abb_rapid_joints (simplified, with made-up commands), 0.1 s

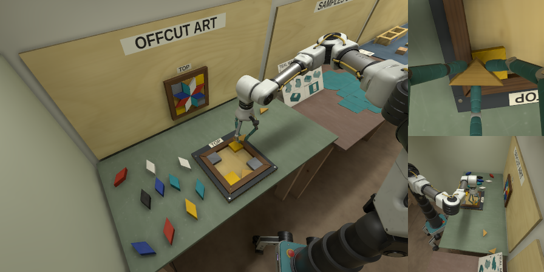R joints 83 78 -98 126 79 -78 42, 434 -384 79, 0 0 -100, 99 11 0, 29, tips 0 -20 199, 18 11 200, -19 11 199. Torso joints 432. Base. Camera 452 277 788, 17 -66 -73, -98 -20 -5
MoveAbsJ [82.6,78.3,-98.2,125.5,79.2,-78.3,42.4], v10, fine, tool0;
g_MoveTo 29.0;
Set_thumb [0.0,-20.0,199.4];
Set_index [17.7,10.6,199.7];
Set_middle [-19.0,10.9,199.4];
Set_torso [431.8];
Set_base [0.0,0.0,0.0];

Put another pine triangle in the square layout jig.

MoveAbsJ [82.7,68.4,-98.9,119.9,79.0,-77.5,40.2], v400, fine, tool0;
g_MoveTo 14.4;
Set_thumb [0.0,-15.8,198.5];
Set_index [11.7,7.4,197.7];
Set_middle [-13.3,7.8,197.7];
Set_torso [432.9];
